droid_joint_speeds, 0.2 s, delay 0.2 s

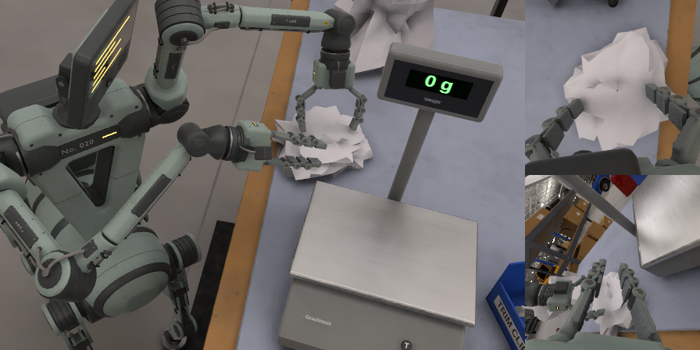R joints 88 -3 -54 93 -120 59 94, 505 312 1149, 35 89 -30, 24 -39 -89, 26. L joints 156 -9 109 103 47 84 72, 398 461 1053, 31 -17 -93, -50 -87 0, 116. Torso joints 261. Camera 1055 -274 1920, -52 44 -73, 58 81 7

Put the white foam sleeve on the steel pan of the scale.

[-0.01, -0.05, -0.01, -0.05, -0.09, 0.00, 0.13, 0.78, 0.02, 0.05, 0.08, -0.07, -0.08, 0.08, -0.25, 0.00, 0.000]
